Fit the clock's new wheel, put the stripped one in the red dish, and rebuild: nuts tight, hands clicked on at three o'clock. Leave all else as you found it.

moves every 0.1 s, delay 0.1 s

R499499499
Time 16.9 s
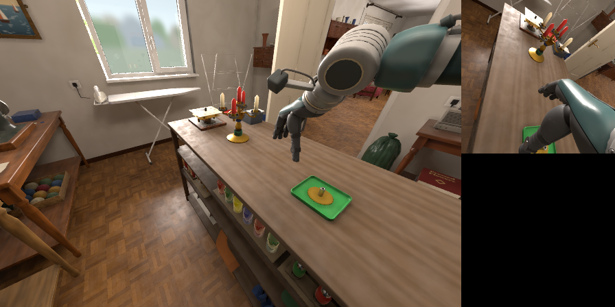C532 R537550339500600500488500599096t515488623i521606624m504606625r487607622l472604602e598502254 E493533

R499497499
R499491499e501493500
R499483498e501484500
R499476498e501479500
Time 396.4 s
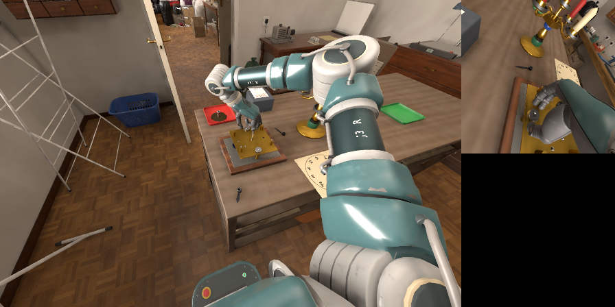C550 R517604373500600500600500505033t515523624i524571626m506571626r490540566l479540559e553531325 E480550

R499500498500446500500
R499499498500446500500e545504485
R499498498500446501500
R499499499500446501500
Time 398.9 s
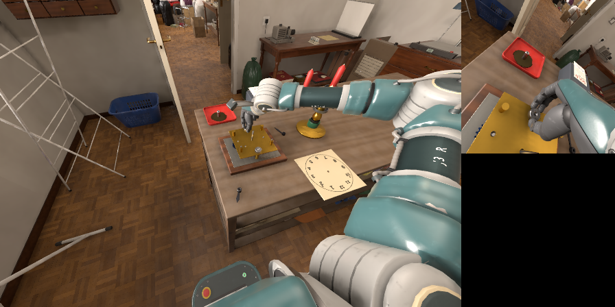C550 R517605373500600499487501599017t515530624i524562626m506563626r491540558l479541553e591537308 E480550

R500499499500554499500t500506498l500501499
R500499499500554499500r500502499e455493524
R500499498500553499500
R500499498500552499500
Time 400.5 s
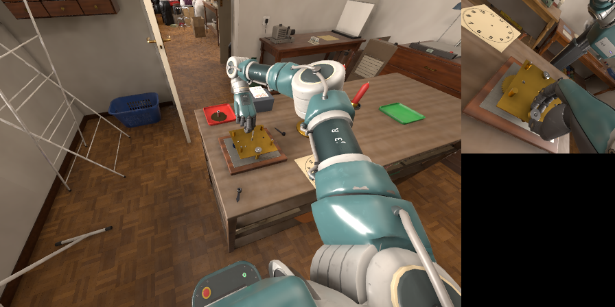C550 R517605373500600500503500400017t515530624i524561625m506562625r490543556l478542551e551543328 E480550

R500498498501555500500t502508498i499494498m500494498
R500498498501555500500t502509498i499493498
R500498499501554500500
R500498499500552500500m500493497
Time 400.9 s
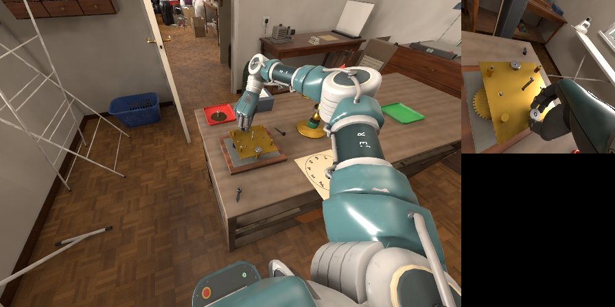C550 R517605373501600500431500428017t515530624i524561626m506563626r490543556l478542551e570543322 E480550

R499498499501550500500
R499499498501537501500t501505499i499496499m500497499
R500499498501518501500t499500500i499500500m500501500
R500499499501505500500t500499500i500501500
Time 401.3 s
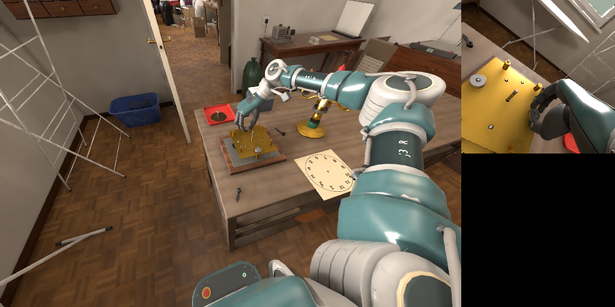C550 R517605373500600499402500481017t515530624i525561626m506563626r490543556l478542551e584542314 E480550

Rt500498500i500502500m500501500
Rt501498500i500502500m500502500
Rt500497500i500503500m500503500
Rt500494500i499509499m500506500r500499502l501498502
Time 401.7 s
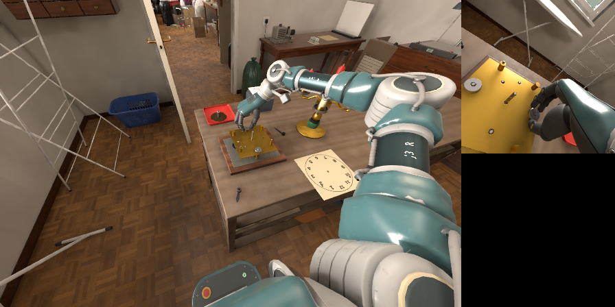C550 R517604373500600500402500482022t515528624i525564626m506565626r490543556l478542551e584542314 E480550

Rt500496500i499507499r500498506l500499503
Ri499504500l500498505
Rm500501499
R499499498i500499500r500500502
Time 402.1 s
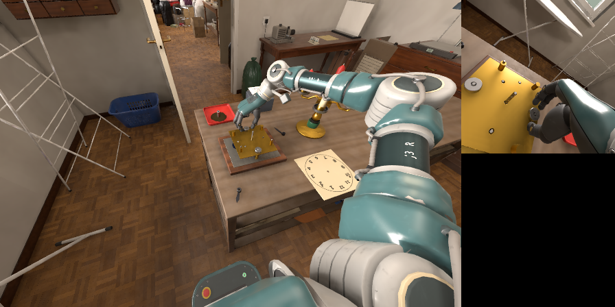C550 R517604373500600500402500482033t515523624i524571625m506570626r490541561l478540555e584541314 E480550

R499498498r500500502l500500502
R499498499500488500500r500500502
R500497499500467500500r500500502l501500502
R499498499500451500500r500500502
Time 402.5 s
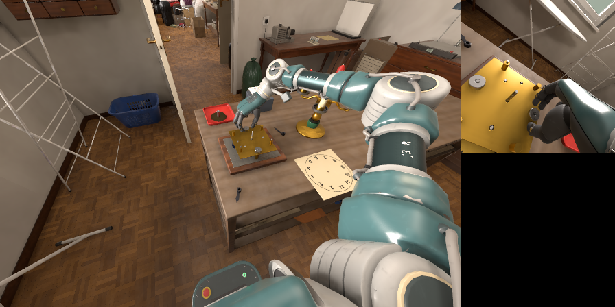C550 R517604374500600500408500462032t515523624i524570625m506571625r490541564l478539558e579542318 E480550

R498498499500446500500
R499498498500445500500l500500501
R499498498500445499500
R500500498500445499500e449500513
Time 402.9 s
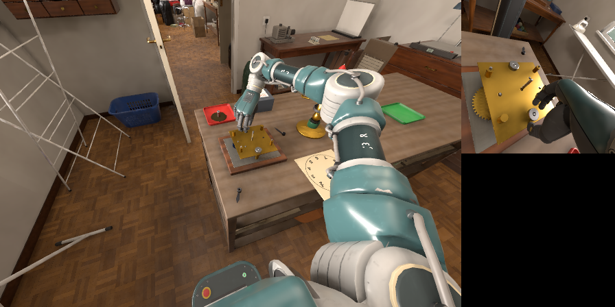C550 R517603373500600500462500407032t515523624i524570625m506571625r490541566l479539559e559545326 E480550

R499500498500445499500
R500500498500445499500
R500499498500445499500e478487501
R500499499500445500500
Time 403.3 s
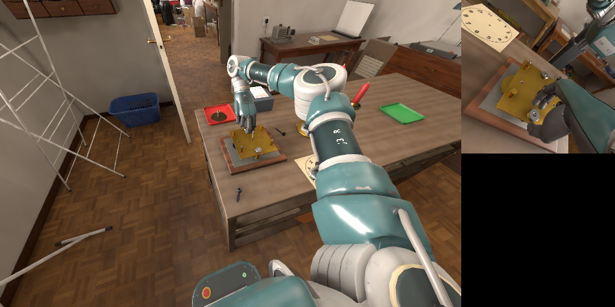C550 R518604373500600500531500405032t515523624i524570625m506571625r490541566l478539560e548543328 E480550

R499497499500445500500
R499498498500445500500
R500499498501446500500
R500500498501446500500
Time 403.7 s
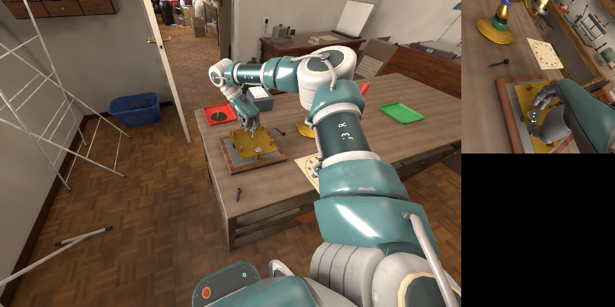C550 R518603373500600500590500457032t515523624i524570625m506571625r490541566l478539560e548536327 E480550

R499500499500446500500
R499501499500446500500e527486490
R499500498500446500500
R499499498500446500500
